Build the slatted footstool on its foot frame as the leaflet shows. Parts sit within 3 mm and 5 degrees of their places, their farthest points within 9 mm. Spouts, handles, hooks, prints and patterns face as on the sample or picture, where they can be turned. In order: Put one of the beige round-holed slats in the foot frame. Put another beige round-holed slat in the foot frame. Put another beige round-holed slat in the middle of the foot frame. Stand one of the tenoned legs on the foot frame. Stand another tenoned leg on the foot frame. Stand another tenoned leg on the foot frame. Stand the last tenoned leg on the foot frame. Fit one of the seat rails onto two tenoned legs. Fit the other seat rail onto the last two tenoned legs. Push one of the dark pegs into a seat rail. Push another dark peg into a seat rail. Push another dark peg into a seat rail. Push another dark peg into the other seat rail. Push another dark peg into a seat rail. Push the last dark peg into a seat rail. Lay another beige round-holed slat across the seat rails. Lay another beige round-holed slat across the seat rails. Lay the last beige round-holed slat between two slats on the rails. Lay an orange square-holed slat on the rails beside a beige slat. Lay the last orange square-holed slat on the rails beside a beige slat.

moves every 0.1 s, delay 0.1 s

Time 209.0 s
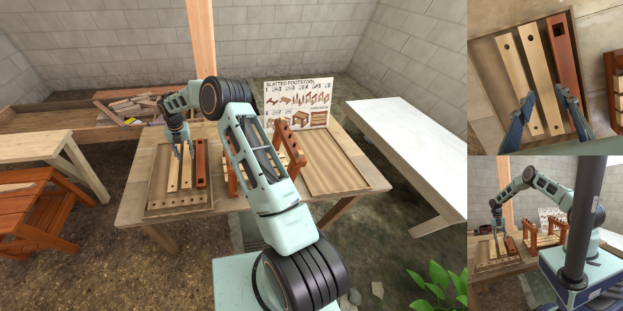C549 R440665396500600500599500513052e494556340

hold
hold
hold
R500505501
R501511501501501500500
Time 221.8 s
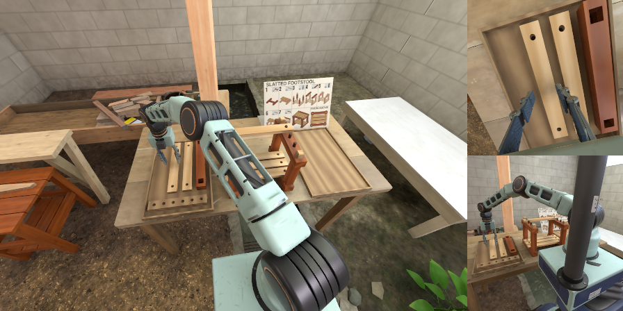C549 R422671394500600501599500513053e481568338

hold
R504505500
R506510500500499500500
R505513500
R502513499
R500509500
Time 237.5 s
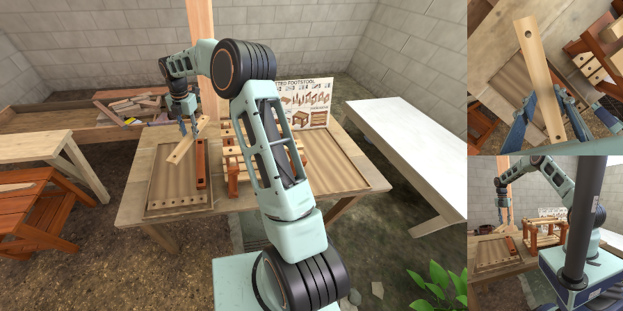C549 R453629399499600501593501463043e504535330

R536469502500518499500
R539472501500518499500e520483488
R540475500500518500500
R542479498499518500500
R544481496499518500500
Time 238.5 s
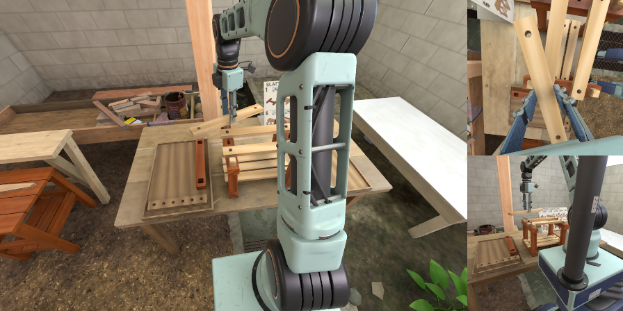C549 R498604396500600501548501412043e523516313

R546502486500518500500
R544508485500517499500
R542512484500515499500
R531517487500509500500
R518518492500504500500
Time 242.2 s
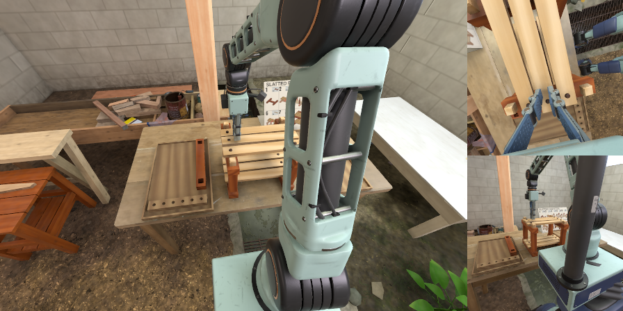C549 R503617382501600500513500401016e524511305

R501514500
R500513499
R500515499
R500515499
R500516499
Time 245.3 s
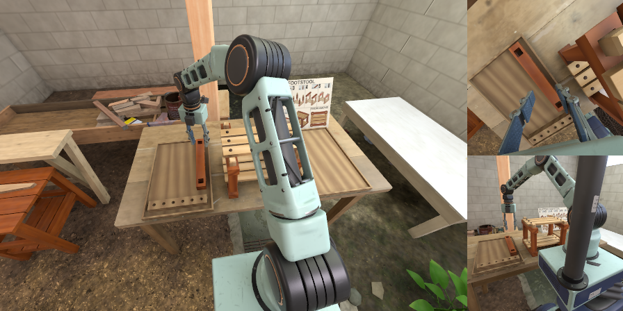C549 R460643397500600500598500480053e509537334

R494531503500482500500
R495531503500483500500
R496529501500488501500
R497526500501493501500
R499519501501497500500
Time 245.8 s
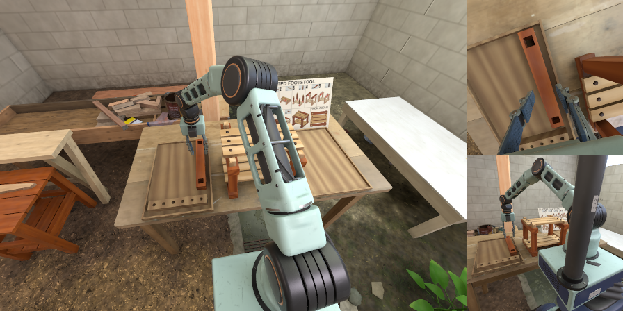C549 R457659398499600500599501510053e507547340

R500513500500499500500
hold
R501502500
hold
hold
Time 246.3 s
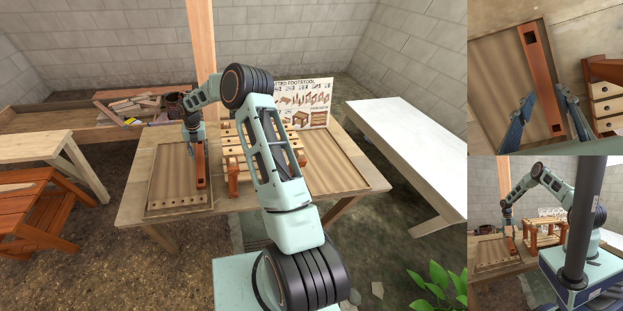C549 R457666399499600500599501513053e506550341

hold
R500505500
R500511501
R499515501e500509504
R500515500e500509504
R500510499e500505502
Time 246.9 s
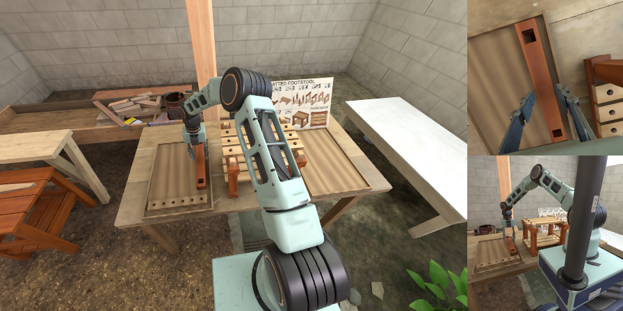C549 R457670399499600500599501513053e505553342

R500505500e500503501
Re500501500
hold
hold
R500500500501500500460
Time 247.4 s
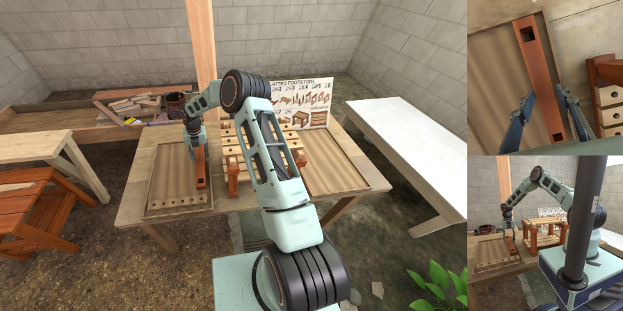C549 R457672399499600501599501513053e505554343

R500500500501500500460
R500500500500500500460
R500500500500500500460
R500500500500500500490
R500500500500500500490
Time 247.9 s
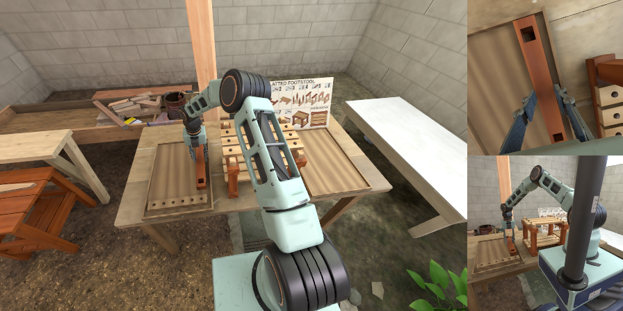C549 R457672399499600501599501513043e505554343

R500500500500500500490
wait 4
R500488500500501500500
R500474501500502500500
R501461503500507500500
R503456505499513500500
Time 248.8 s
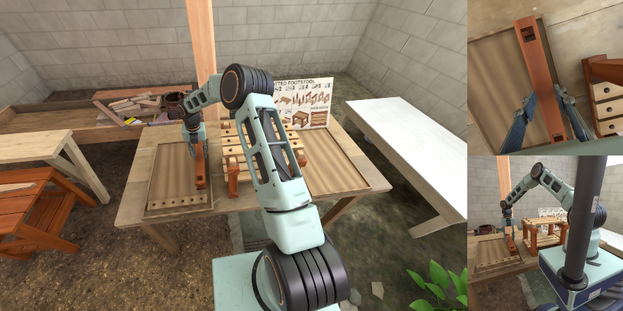C549 R457665399499600501599501510043e506551342

R505456508499517500500
R506458510500519500500
R507460512500519499500e504489494
R509460514500518499500
R512464516500518500500
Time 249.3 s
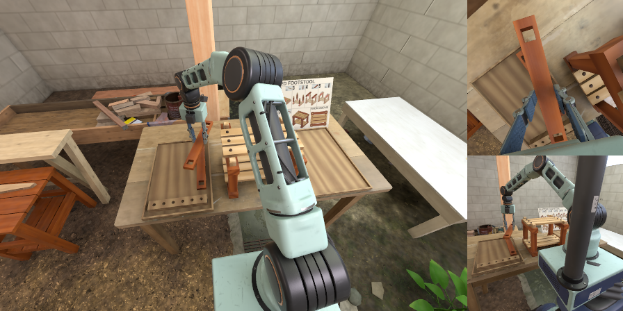C549 R460642404500600501597501477043e508542337

R514464518500519500500
R517466519500518500500
R520469520500518500500
R524471520500519500500
R527474520500518500500
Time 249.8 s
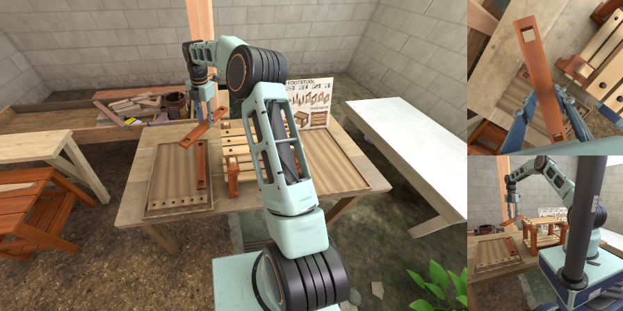C549 R470623414499600501584501445043e509540336

R530476518500518500500
R534480515500518499500
R537483511500519499500
R539486508500519500500
R541489503500518500500
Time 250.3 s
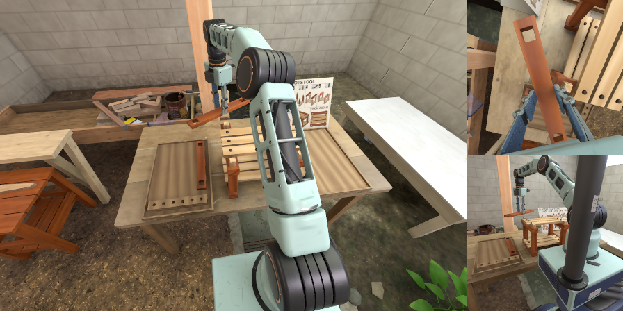C549 R488612422500600500559500419043e514542338

R542493498500518499500
R542496494500518499500
R541498490500518500500
R542500485500518500500e522480483
R540502482500517500500
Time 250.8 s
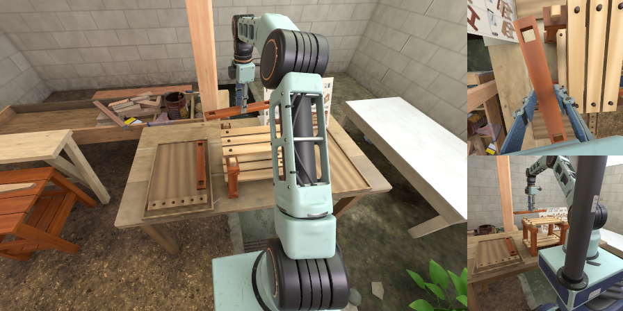C549 R511610419500600501528501404043e524534333

R533505482500512500500
R524506485500506500500
R513509491
R504509497
R500507500
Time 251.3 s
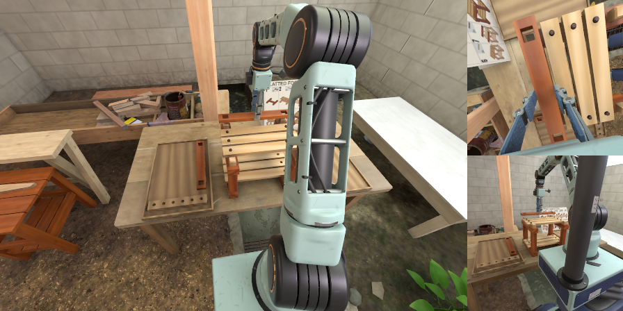C549 R524613412499600501513501401043e532525325

hold
R500499500
hold
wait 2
R500506500500500499500
R500512499
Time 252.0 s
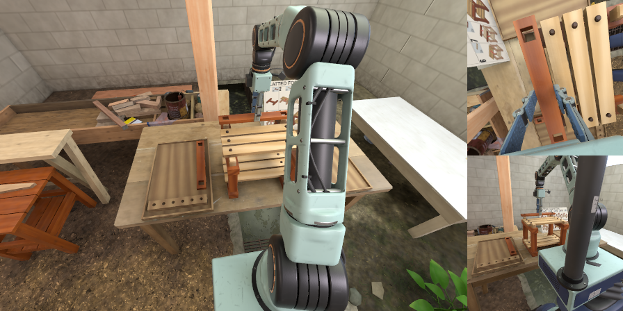C549 R524614412500600501513501401043e532526326

R499515499
R500513500
R500509500
hold
hold
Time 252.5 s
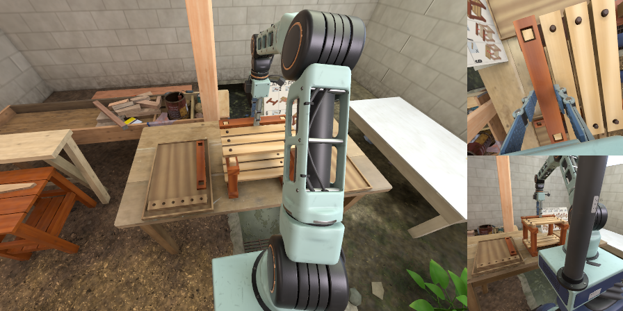C549 R524620412501600501513501401043e531527327

hold
R500501500500500500510
R500501500500500500507
hold
hold
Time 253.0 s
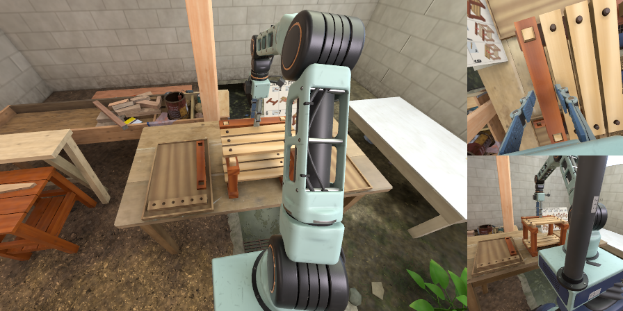C549 R524621412501600501513501401050e531527327

R500496500
R500491500
R500489500500500501500
R500493500
hold
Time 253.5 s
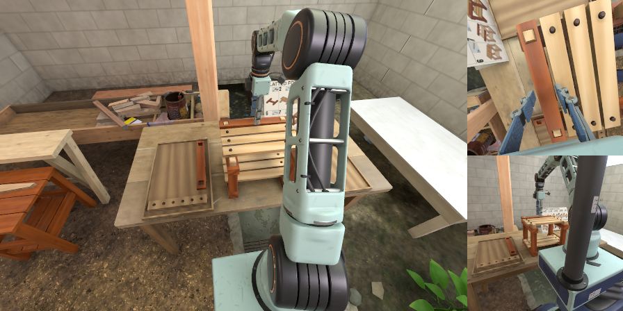C549 R524617412500600501513501401050e531526326

hold
R499500500500500500466
hold
R500500500
hold
hold
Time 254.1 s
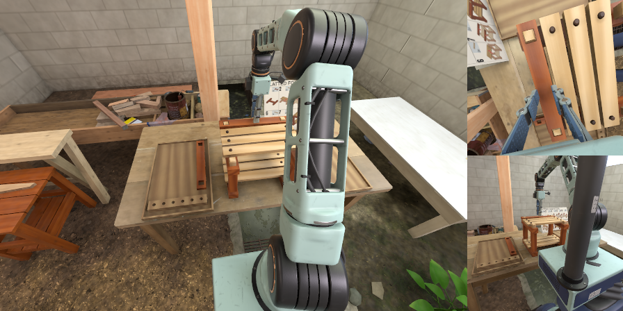C549 R524617412500600501513501401026e532526326

hold
R500501500
R500506500
R500512500
R500515500
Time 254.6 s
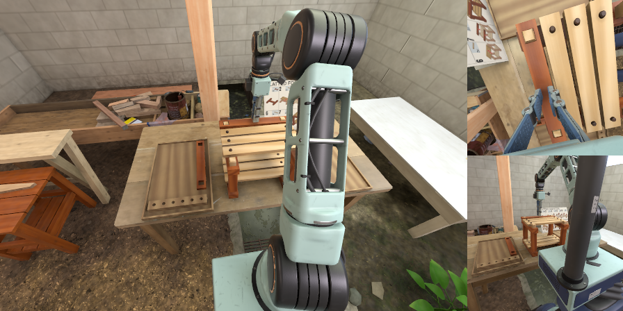C549 R524619412500600501513501401016e532526326

R500514500
R501518500
R502520500
R502522499
R503524499
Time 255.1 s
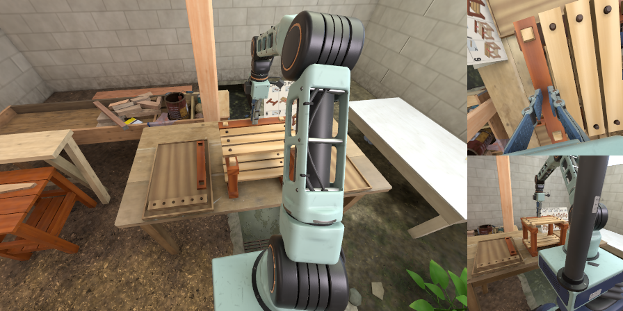C548 R523621413499600502514502401016e532527328

hold
R503524500
hold
hold
R507524501
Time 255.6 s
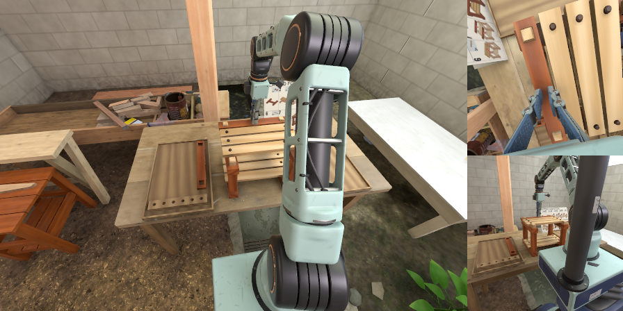C548 R523621413500600502514502401016e531527329

R510524502
R512524503
R514524504
R514524504
hold
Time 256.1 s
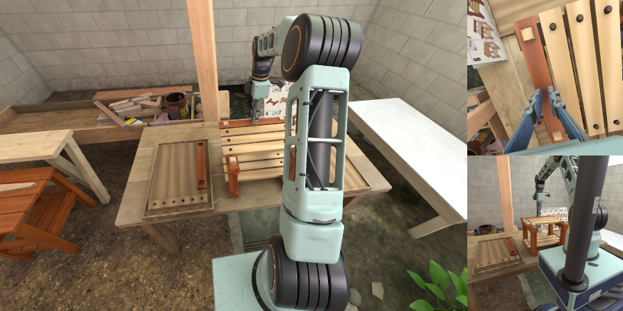C548 R524621413499600501514501401016e532528330

hold
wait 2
R506513501
R501501499
R499489498
R495476498501498499500
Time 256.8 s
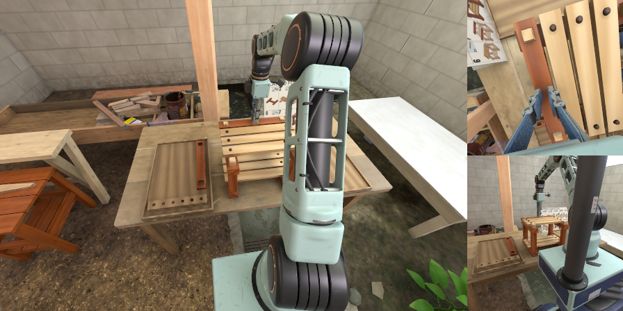C549 R524620411500600500513500401016e531527327

R485466497501492500500
R475466496500486500537e496493493
R466473494499482500500
R461484492499482500500
R459493491500482500500
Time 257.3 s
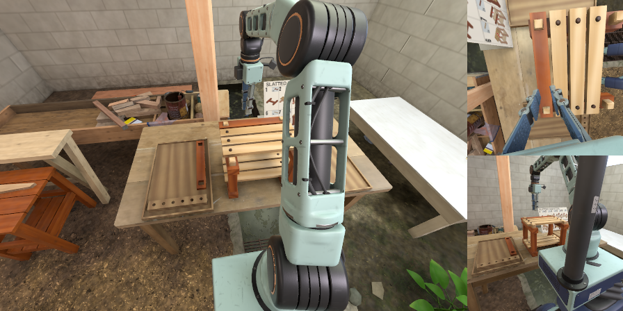C549 R512605409500600501534501406032e529524324

R458499490500481500500
R459506491500481500500
R459511492500482500500
R460516492500482500500
R463519492500482500500
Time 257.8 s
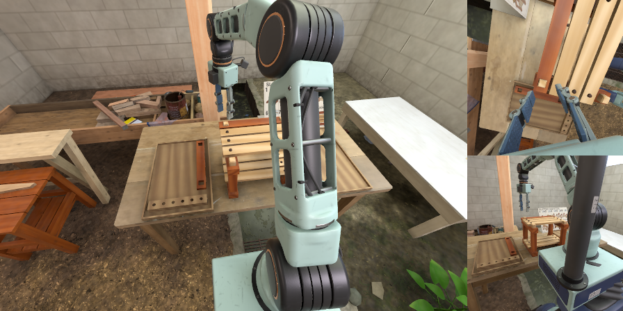C549 R489606405500600501565500424053e521524323

R465524492500481501500
R467527493500481501500
R470531494500482500500
R472534494500482500500e492514513
R476536495500482500500
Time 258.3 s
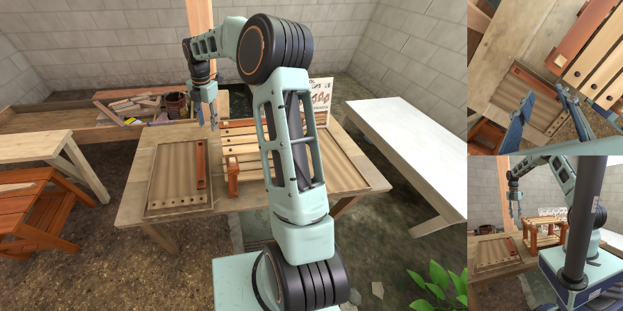C549 R471621401500600501587500451053e514528327

R480536497500482501500
R481538497500481501500
R484540497500482500500
R487542497500482500500
R490542498500482501500
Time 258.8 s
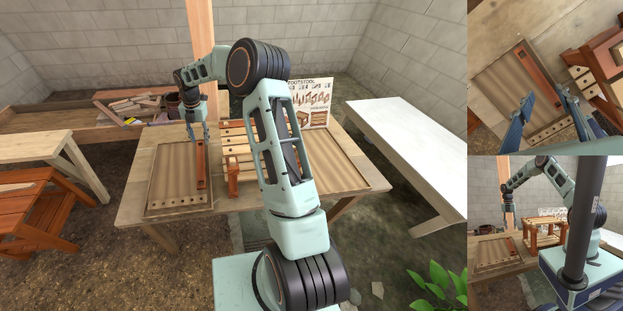C549 R460642399500600500599500484053e510538334

R493544499500482501500
R494544499501483501500
R496538500501488500500
R499530500500494500500
R500521500500498500500
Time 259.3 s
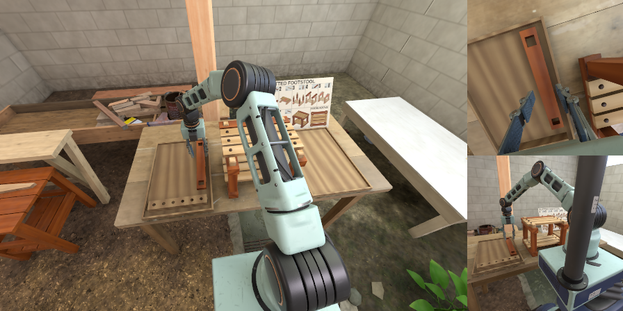C549 R457664399500600500599500512053e506549341

R500514500
hold
R500502500
hold
hold
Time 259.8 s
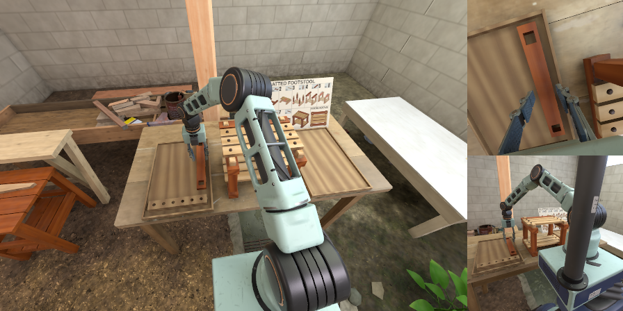C549 R457670399500600500599500513053e505553343

hold
R500505500500500501500
R500511500
R500515500e502509505
R499514501
R500510500
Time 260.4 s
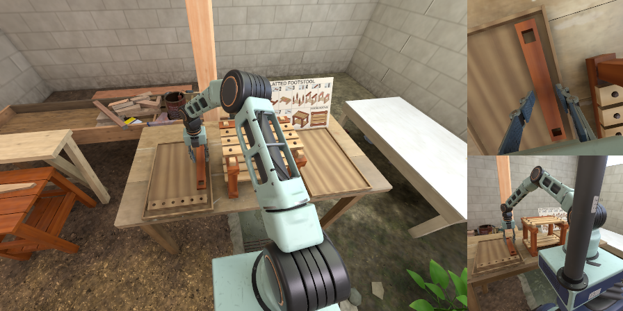C549 R457674399499600500599501513053e506555344

R500505500
hold
hold
R500500500501499500460
R500500500501499500460
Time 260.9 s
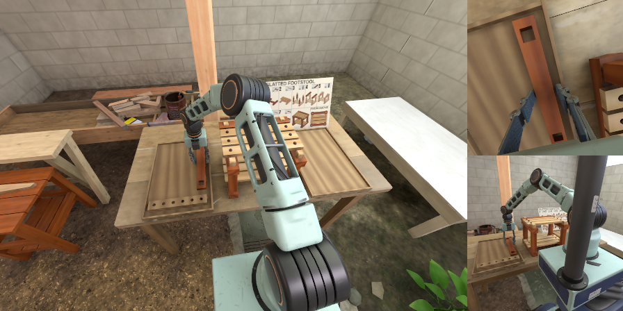C549 R457677399499600500599501513053e505557345

R500500499500500500460
R500500500499501500460
R500500500500500500490
R500500500500500500490
R500500500500500500490
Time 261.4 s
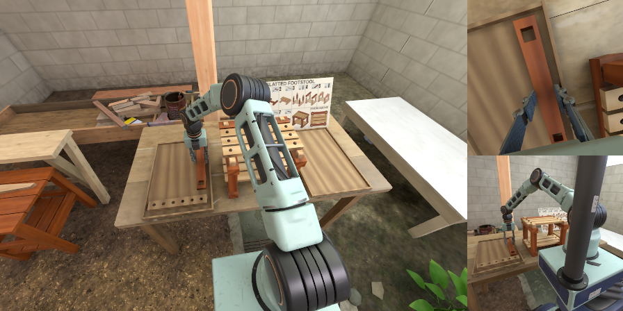C549 R457677399499600501599501513043e505557344

hold
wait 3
R500489500
R500477500500501500500
R501465500500503500500
R501457501500506500500
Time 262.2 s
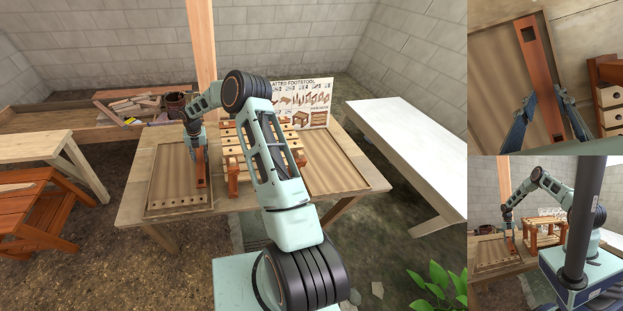C549 R457672399499600501599501513043e506554343

R502451502499511500500
R504448502499516500500
R506448503500518500500
R508449504500518499500e506480487
R510450504500518499500
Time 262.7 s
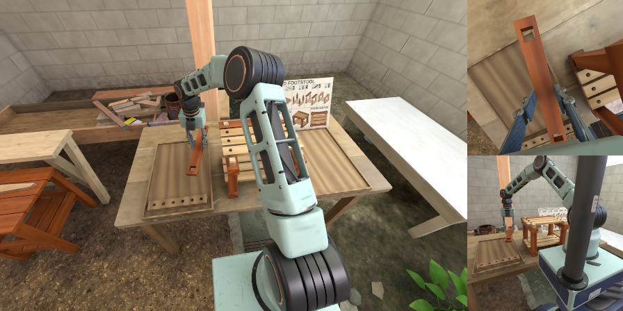C549 R459646400499600501599501490043e509540336

R513450505500518500500
R517452504500518500500
R522454502499518500500
R527458500499518500500
R533461497500518499500
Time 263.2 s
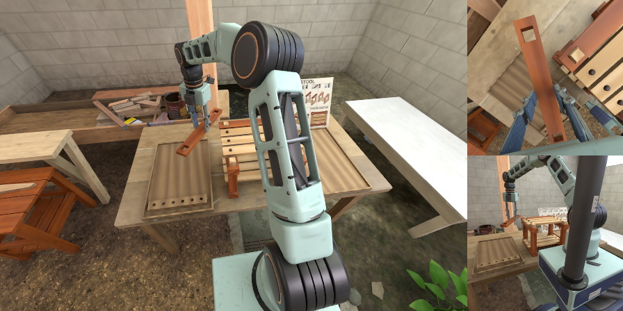C549 R467619401499600501590501457043e513530328

R538467492500518499500
R542475487500518500500
R544482482499518500500
R544488478499518500500
R543494474499518499500
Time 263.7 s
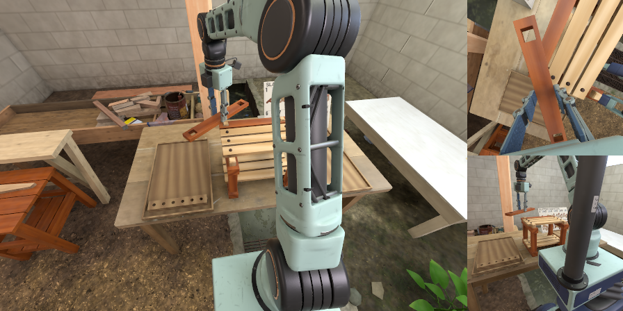C549 R488603396499600501570501429043e522518315

R542498472500518499500
R542502470500519499500
R540504468499518500500
R539507467499518500500
R537509467499517500500
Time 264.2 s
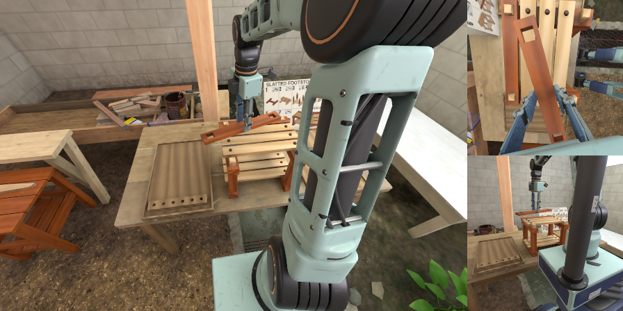C549 R511603380500600501541501409043e528508296

R535512466499516500500
R532514466499514499500
R525514472499509499500
R516514481499504499500
R509513491
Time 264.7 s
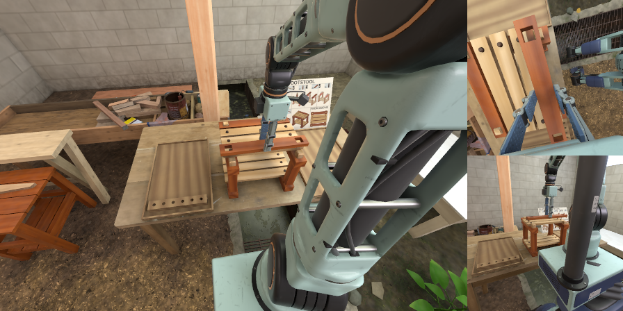C549 R529610362500600501515501401043e530503282

R503510498500500500500
R500506500
hold
hold
hold
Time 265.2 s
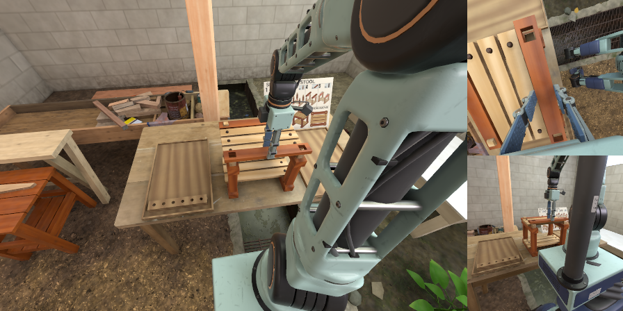C549 R531614360500600500514500401043e530503282

hold
R500504500
R500508500501500499500
R500510500
R499509499
R500510499
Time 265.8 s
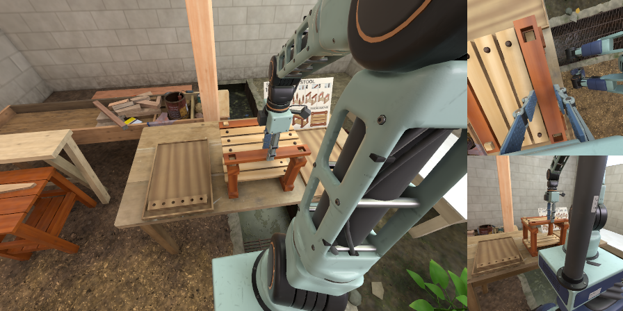C549 R531618360501600501514501401043e530504283

R500510499
R500507500
hold
hold
hold
